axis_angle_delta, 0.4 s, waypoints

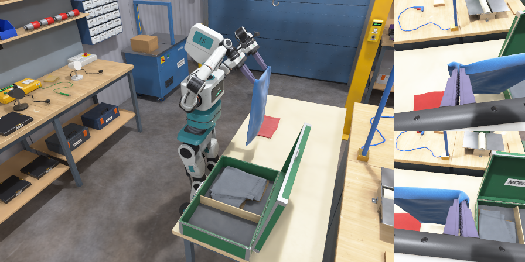R 418 -111 591, 66 5 -75, 0 -100 -7, 4. L 420 106 590, 66 -6 -74, -1 -100 8, 4. Base. Camera 859 -1616 1319, -40 72 -57, 89 46 -4

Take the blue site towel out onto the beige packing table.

right position: -13.4 -1.4 -8.0; rotation: -0.01 1.00 0.07 15.9; gripper: 0.3
left position: -13.6 -1.4 -7.9; rotation: 0.01 1.00 -0.04 15.9; gripper: 0.3
base: 0.0 0.0 0.0
